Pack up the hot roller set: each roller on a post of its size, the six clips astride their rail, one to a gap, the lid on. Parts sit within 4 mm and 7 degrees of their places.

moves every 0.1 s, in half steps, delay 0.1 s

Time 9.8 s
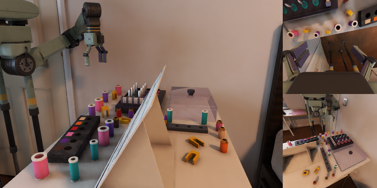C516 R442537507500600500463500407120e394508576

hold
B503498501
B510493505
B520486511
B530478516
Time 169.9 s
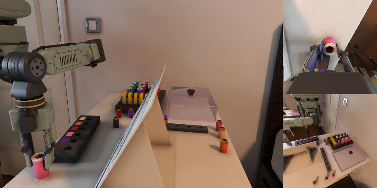C516 R432579370500600500401500487037e450518458

hold
hold
R500486500500500500490e497486501
R501468503e496478505
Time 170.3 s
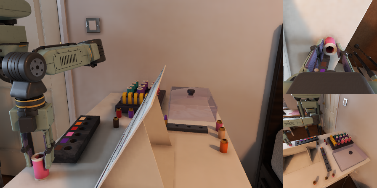C516 R431579370499600500401499487036e450518458

R512446519e498474523
R525436542e499470547
R540446564500502500500e500474566
R548462582e502488584
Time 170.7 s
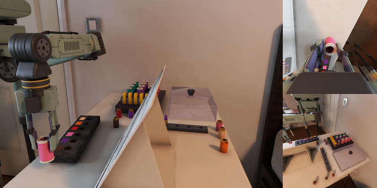C516 R435568376500600499401500487036e450512463

R554478589502502501500e500498590
R555486592e495502590
R555490592e492504589
R557490592e487506589
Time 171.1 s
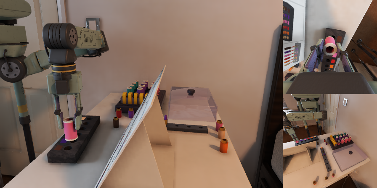C516 R447563396500600500401500489036e449511483

R556492590502502501500e484508582
R554492589e480506576
R554490589500502500500e476506574
R555490592e473506571
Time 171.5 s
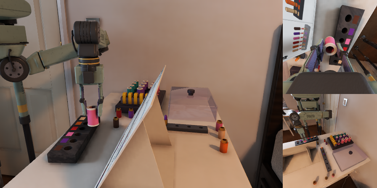C516 R459561416499600500401499490036e446513502

R557490592
R554490589
R555490592503502499500e470504555
R557490592e469494548
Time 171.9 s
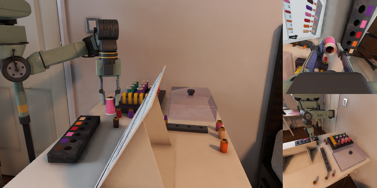C516 R471559436499600499400499490036e440515517

R555490592e464476544
R556490590e466478538
R556490590500502500500e476494529
R555490592e479502526
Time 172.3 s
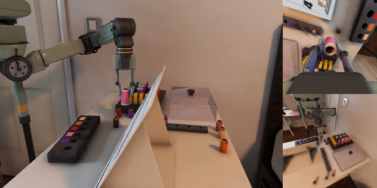C516 R484556456499600500400499491036e433512527

R555490592e483504521
R555490592e487502517
R556490590501502498500e492500510
R555490592e493500508
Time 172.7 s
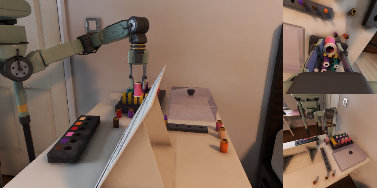C516 R496554476499600499400499492036e429513532

R554490589e499502502
R551490584503502499500e504498495
R544492570e505496491
R534494556e505496491
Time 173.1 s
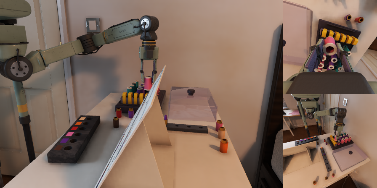C516 R506552494499600499400499494036e428513532

R522496536
R516496521
R508498507
R502500501
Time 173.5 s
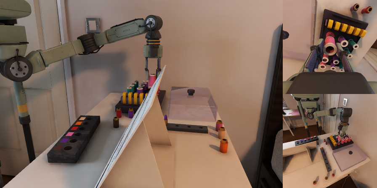C516 R512551503499600500400499494036e430513531

hold
hold
hold
R498506499
R496516500498500499500
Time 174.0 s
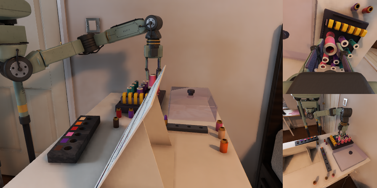C516 R512551503499600500400499494036e430513531

R495532502
R497544501
R497552501
R500550500e496518509
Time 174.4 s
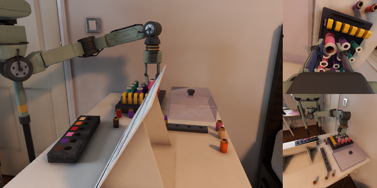C516 R511559503500600500400500494036e429517533

R500546500
R500534500
R500522500
R500514500500500500512
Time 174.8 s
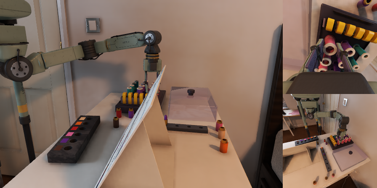C516 R511568503500600500400500494036e428521535

hold
R500502500
hold
hold
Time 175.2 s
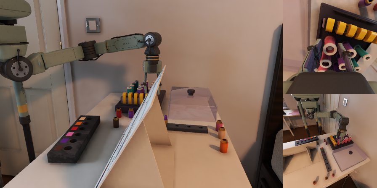C516 R511570503500600500400500494048e428522535

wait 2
R500486500
R500468500
R500450500
R500442500
